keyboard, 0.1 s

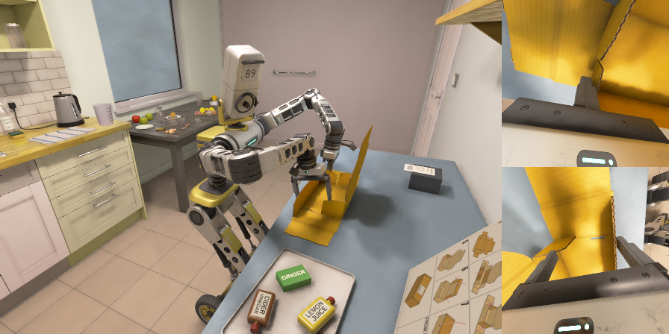R 220 512 850, 21 97 -11, -85 24 47, 109. L 342 531 1080, 0 100 0, -47 0 -88, 0. Base. Camera 1434, -1 42 91, 100 2 0

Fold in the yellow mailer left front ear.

L> a16 f3 s14
